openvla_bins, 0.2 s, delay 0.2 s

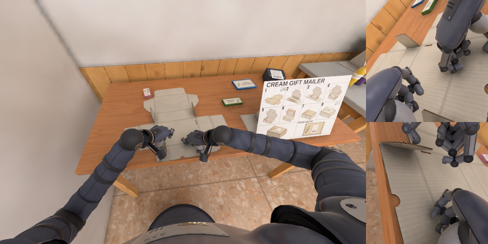R 47 135 651, 0 63 78, -83 -44 35, 29, tips 16 16 107, 16 78 108, 6 43 75, -10 40 66, -21 39 59. L -80 101 620, 6 57 82, -56 70 -44, 31, tips 19 -15 107, 16 -78 108, 6 -43 75, -10 -40 66, -22 -39 59. Base. Head -7 51. Camera 1369, 0 -63 -78

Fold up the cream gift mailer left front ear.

140 115 118 128 128 128 83 128 128 128 128 128 128 128 128 128 128 128 128 128 128 128 134 135 140 128 128 128 85 127 128 128 128 128 128 128 128 128 128 128 128 128 128 128 128 128 128 128 128
